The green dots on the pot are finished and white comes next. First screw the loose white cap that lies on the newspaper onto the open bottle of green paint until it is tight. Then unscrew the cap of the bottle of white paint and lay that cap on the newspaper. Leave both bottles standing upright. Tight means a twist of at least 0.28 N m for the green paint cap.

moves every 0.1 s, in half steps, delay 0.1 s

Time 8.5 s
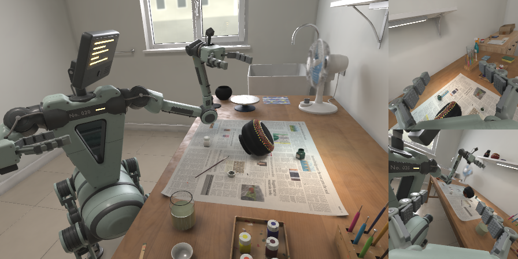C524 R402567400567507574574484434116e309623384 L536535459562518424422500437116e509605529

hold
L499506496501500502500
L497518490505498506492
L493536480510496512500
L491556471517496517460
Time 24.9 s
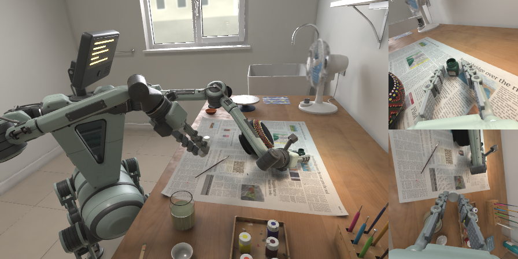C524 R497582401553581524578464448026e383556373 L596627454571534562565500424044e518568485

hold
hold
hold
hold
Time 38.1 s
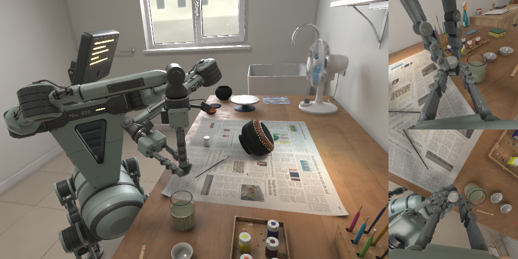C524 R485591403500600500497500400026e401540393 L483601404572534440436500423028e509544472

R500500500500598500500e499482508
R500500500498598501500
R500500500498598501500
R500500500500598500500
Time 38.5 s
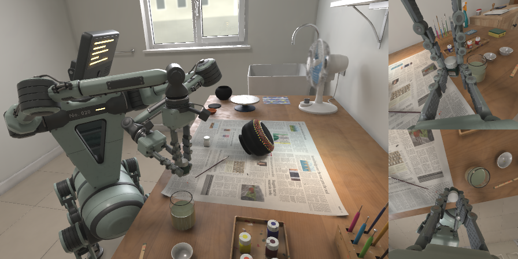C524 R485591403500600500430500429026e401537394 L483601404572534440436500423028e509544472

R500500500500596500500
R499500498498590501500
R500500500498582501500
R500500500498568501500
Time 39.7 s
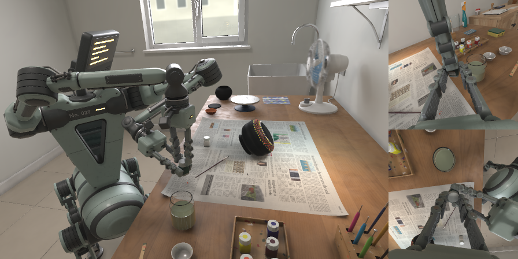C524 R485591403500600500417500555026e400531397 L483601404571534439435500424028e510544473

R502500499498506501500
hold
R500500500498506501520
hold
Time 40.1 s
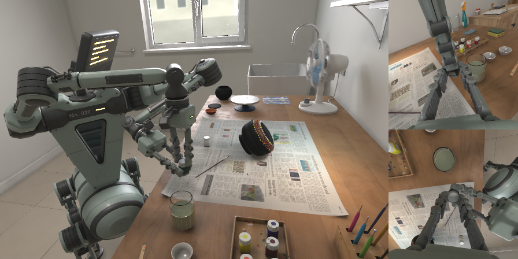C524 R485591403500600500417500555026e400531397 L483601404571535439435500424028e510544473

L500500500500492497500
hold
L499500498500500500500
R500500500
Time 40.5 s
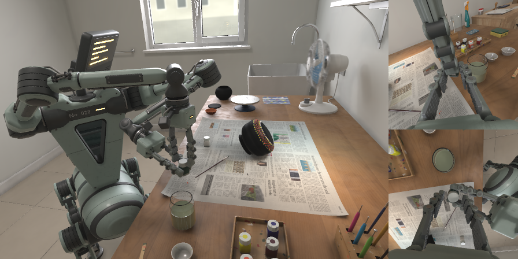C524 R485591403500600500418500557046e400531398 L483601404574534442438501422028e509544470

L501500502498502501500
L500500500500502500500
R500498500 L500500500500502500500
R500492500
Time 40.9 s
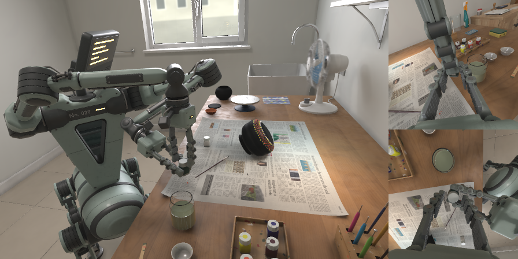C524 R485591403500600500418500557046e400531398 L483601404573534440436500423028e509544472

R500484500
R500462500
R500440500 L504500502
R501430502 L522502505500494500500
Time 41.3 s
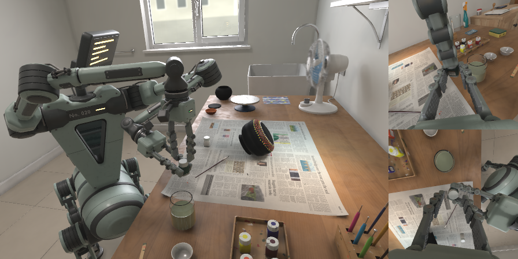C524 R485585403500600500418500557046e400530399 L483601404572534440436500423028e509544472

R501434502 L545506507500486500500
R500456500 L571512511500478500500e517510533
R500478500 L591516512500472500500e517514536
R500494500 L599516516500468500500e517516536
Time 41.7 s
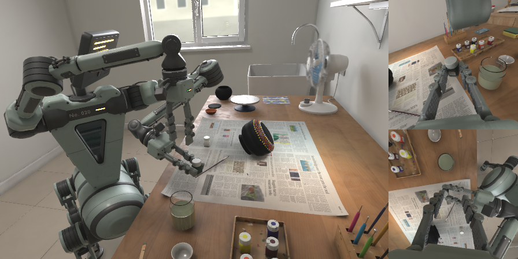C524 R485573403500600500418500557046e401526404 L495603406579534450446500416028e512546477

L602518522500466500500e514516532
L601518524500466500500e512516529
L600518526500466500500e509514524
L598518530500466500500e509514524
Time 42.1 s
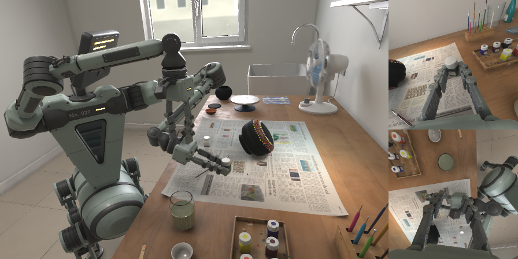C524 R485572403500600500418500557046e401526404 L515606410589534469467500406028e515549484

L598518533500466500500e509514524
L598518536500466500500e508516519
L595516538500466500500e506516513
L593516542500466500500e506516513
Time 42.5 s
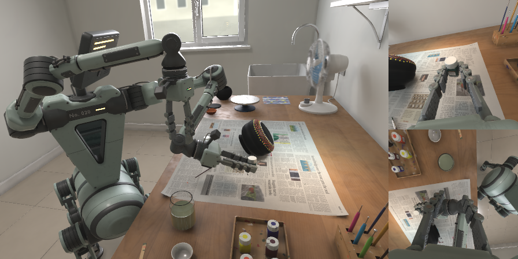C524 R485572403500600500418500557046e401526404 L540610418594534496496500400028e517552489

L593518545500466500500e506516513
L591518549500466500500e504514507
L588518552500466500500e503512503
L586518553500468500500
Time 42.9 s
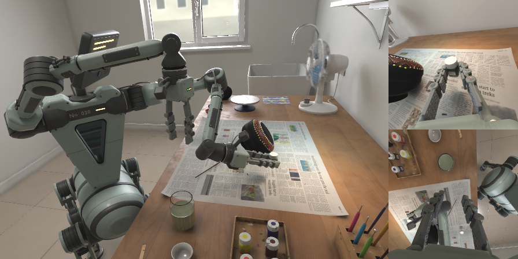C524 R485572403500600500418500557046e401526404 L561614428592534521522500402028e518556491

L586518556500468500500
L584518560500466500500
L580518561498466501500
L577518561499468498500
